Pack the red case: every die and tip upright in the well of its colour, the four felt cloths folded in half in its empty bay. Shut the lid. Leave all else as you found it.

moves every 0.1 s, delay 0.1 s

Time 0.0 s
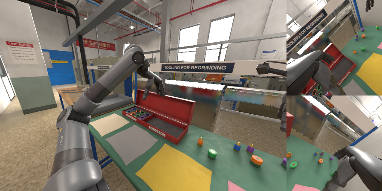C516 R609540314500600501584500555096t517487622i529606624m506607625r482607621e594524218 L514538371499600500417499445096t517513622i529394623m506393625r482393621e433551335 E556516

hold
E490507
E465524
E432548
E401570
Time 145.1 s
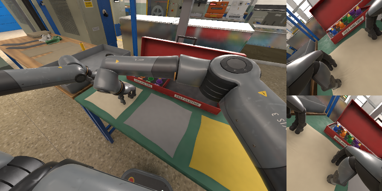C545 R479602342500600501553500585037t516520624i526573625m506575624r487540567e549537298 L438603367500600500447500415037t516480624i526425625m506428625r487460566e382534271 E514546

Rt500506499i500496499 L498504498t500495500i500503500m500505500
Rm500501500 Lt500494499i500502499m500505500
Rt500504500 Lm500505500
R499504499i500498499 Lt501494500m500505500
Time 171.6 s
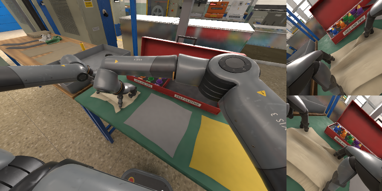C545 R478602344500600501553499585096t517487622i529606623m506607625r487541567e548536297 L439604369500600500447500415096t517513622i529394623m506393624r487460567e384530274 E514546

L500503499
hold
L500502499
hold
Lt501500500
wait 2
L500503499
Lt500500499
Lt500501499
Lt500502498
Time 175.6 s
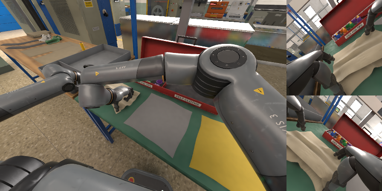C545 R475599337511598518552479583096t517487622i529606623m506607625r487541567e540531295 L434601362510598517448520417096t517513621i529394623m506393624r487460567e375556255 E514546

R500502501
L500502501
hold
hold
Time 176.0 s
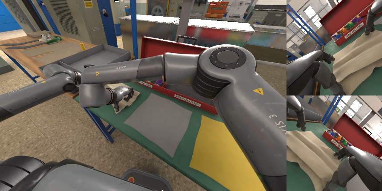C545 R475599337510598517552480583096t517486622i529606623m506607625r487541567e540531295 L434601362510598516448519417096t517513621i529394623m506393624r487460567e375556255 E514546

hold
R500502498t501501501 L499502499t500499500
R499502497 L498502498
R499502494 L496502496t500500499
R498502492 L495502494t499503498
R498503490 L494503493t499506497
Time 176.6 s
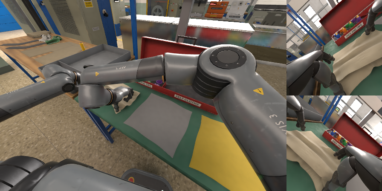C545 R475599335510598517553480583096t518489623i529606623m506607625r487541567e540531295 L433601361510598517448519417096t517511621i529394623m506393624r487460567e374557253 E514546

R498503490t498498499 L493503493
R497503489 L493503493
R497503488t496493498 L493503492t500505498
R497504488t496491497 L493504492
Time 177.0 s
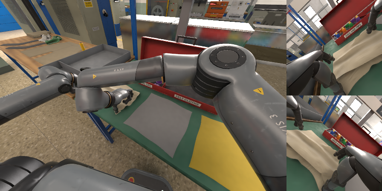C545 R474600331510598517553480582096t519494624i529606623m506607625r487541567e539531295 L430601358510598517449520417096t517512621i529394623m506393624r487460567e374560249 E514546

R497504488t496490496 L493504492t500506498
R497504488t496489496 L492505492
R497504488t496488496 L492505492
R497503490t497489496 L493505493t499507497
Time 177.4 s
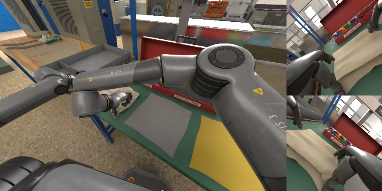C545 R473600327510598517553480582096t517491623i529606623m506607625r487541567e538531294 L428601356510598517448520417096t517510622i529394623m506393624r487460567e374562246 E514546

R497504492t497488495 L493505494
R497503494
R498503495 L497504497
hold
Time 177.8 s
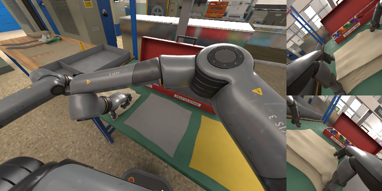C545 R472600326510598517553480583096t516485621i529606623m506607625r487541567e538531294 L427601355510598517449519416096t517510622i529394623m506393624r487460567e374563244 E514546

hold
Rt499495498
Rt500496498
Rt500497499
R499500498 L498501499
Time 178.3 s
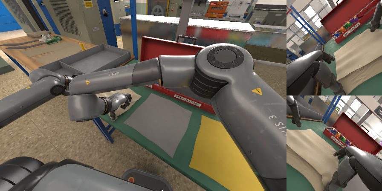C545 R472600325510598517553480583096t516484620i529606623m506607625r487541567e538531294 L427601354510598517448519417096t517511622i529394623m506393624r487460567e374563244 E514546

R499496498t500498499e497491497 L498498499
R500491499t500499500e497483494 L499492500t500504498
R502486501t501501501e498480493 L502486501t500499501
R504487502499501501500t501504502e502482494 L506486502499501501500t500497502
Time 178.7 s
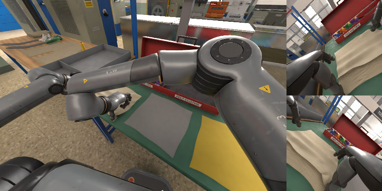C545 R473597325511598518552479583096t516483620i529606623m506607625r487541567e538525292 L427598354510598517449520417096t517516619i529394623m506393624r487460567e375563244 E514546

R505490503497502503500t501504502e507488497 L509490504497502502500
R506493504495503503500e510495500 L510494506495503503500t500498501
R506495504494503503500 L511496507494503504500t500499501
R506497503494503504500 L511497507494503504500
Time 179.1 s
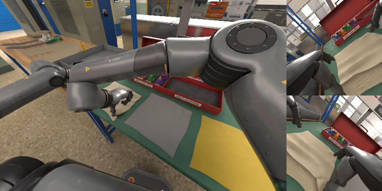C545 R475593326506599510556488582096t517487622i529606623m506607625r487541567e541522292 L431595356506599509444511418096t517513622i529394623m506393624r487460567e374557252 E514546

R506497503494503504500 L511497506495503504500
R506497502495503504500 L511498506495503504500
R506497503496502503500 L510498506495502503500
R505499502496502502500 L508498505496502502500
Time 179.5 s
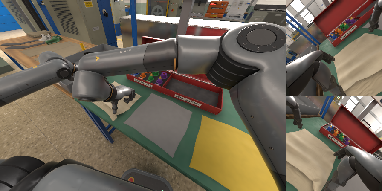C545 R477592327502600504559496580096t517487622i529606623m506607625r487541567e546523293 L435594358501600502441502419096t517513622i529394623m506393624r487460567e376548261 E514546

R504499502497502502500 L506498503498501502500
L503499501499501501500
R501499500 L502500501
hold
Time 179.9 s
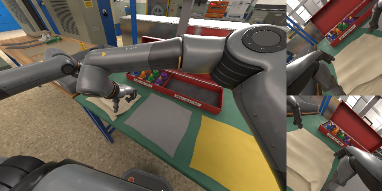C545 R478592327500600501561499579096t517487622i529606623m506607625r487541567e548523293 L436594359500600499440499420096t517513622i529394623m506393624r487460567e377545263 E514546

R500500500499500500500
R500500500
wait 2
Lm500505500
Lm500528497
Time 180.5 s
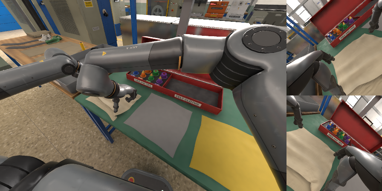C545 R478592327500600500561500579096t517487622i529606623m506607625r487541567e548523294 L436594360500600500440500420096t517513622i529394623m506393624r487460567e377545263 E514546

Li500501500m500553478
Lm500553461
Lm500533456
Lm500512471
